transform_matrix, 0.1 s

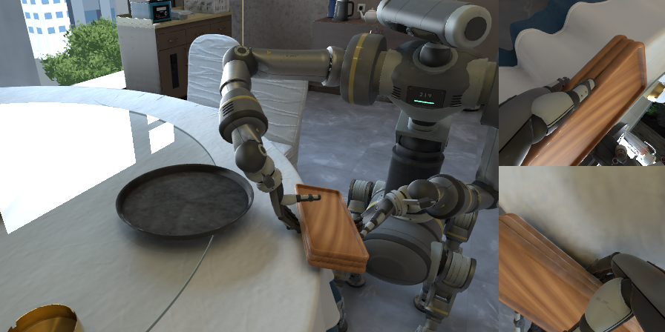R 583 -176 22, -40 87 -27, 13 -24 -96, 81, tips 13 -10 103, 18 91 103, 3 90 105, -10 90 102, -24 88 86. L 532 -95 26, 53 -76 38, -38 19 91, 41, tips 58 -73 73, 29 -123 78, 5 -132 82, -19 -125 78, -41 -104 69. Camera 1337 66 553, -78 -42 -46, -48 88 1
right matrix: 0.906 0.125 -0.405 0.583 0.423 -0.242 0.873 -0.176 0.011 -0.962 -0.272 0.022; gripper: 0.081; thumb: 0.013 -0.010 0.103; index: 0.018 0.091 0.103; middle: 0.003 0.090 0.105; ring: -0.010 0.090 0.102; little: -0.024 0.088 0.086
left matrix: 0.758 -0.380 0.530 0.532 0.624 0.187 -0.759 -0.095 0.189 0.906 0.379 0.026; gripper: 0.041; thumb: 0.058 -0.073 0.073; index: 0.029 -0.123 0.078; middle: 0.005 -0.132 0.082; ring: -0.019 -0.125 0.078; little: -0.041 -0.104 0.069

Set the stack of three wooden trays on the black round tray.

right matrix: 0.906 0.089 -0.414 0.582 0.423 -0.175 0.889 -0.177 0.007 -0.981 -0.196 0.026; index: 0.017 0.086 0.105; middle: 0.003 0.094 0.104
left matrix: 0.758 -0.384 0.527 0.533 0.625 0.195 -0.756 -0.096 0.188 0.902 0.388 0.048; gripper: 0.040; index: 0.029 -0.121 0.081; middle: 0.005 -0.132 0.081; little: -0.041 -0.103 0.070
